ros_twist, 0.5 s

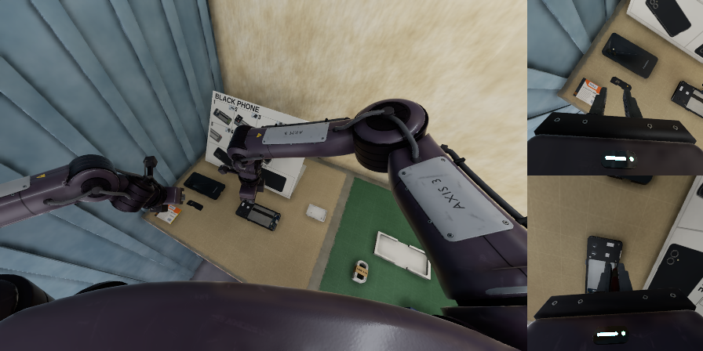R 457 80 906, 0 0 -100, 100 -8 0, 10. L 404 321 971, 45 4 -89, 9 -100 0, 30. Base. Head 5 54. Camera 127 9 1513, 58 5 -81, 9 -100 0

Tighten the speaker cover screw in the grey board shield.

right_twist: {linear: {x: 0.002, y: 0.000, z: 0.000}, angular: {x: -0.01, y: 0.00, z: -2.08}}
right_gripper: {position: 0.000}
left_twist: {linear: {x: 0.000, y: 0.000, z: 0.000}, angular: {x: 0.00, y: 0.00, z: 0.00}}
left_gripper: {position: 0.030}
cmd_vel: {linear: {x: 0.000, y: 0.000}, angular: {z: 0.000}}
head: {pan: 0.00, tilt: 0.00}
